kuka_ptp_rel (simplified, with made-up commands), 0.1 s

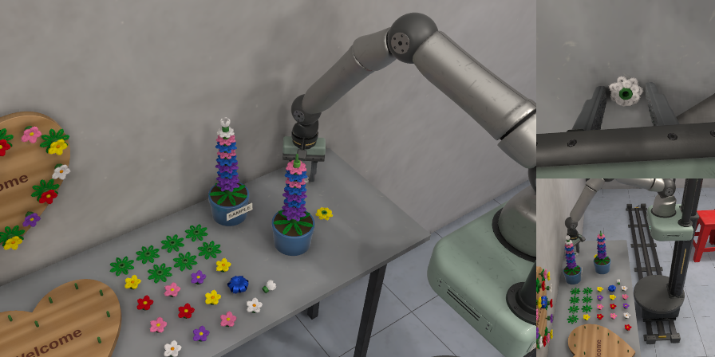R joints -8 65 8 80 -13 36 59, 621 139 14, 0 0 -100, 59 80 0, 46. Torso joints 585. Camera -311 879 1050, 62 -42 -66, -55 -83 1

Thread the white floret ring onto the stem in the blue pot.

PTP_REL {A1 0.02, A2 -0.07, A3 0.01, A4 0.00, A5 0.02, A6 0.10, A7 -0.02}
GRIP(35.6)
